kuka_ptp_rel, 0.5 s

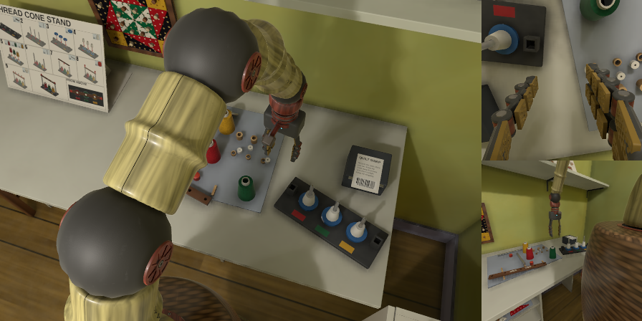R joints 34 30 34 83 0 33 1, 522 -337 993, 0 0 -100, 58 81 -1, 61. Torso joints 412. Base. Camera -16 -197 1931, 49 -2 -87, -13 -99 -4

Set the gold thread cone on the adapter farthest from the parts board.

PTP_REL {A1 -9.49, A2 7.10, A3 -3.55, A4 -8.41, A5 0.19, A6 5.11, A7 0.81}
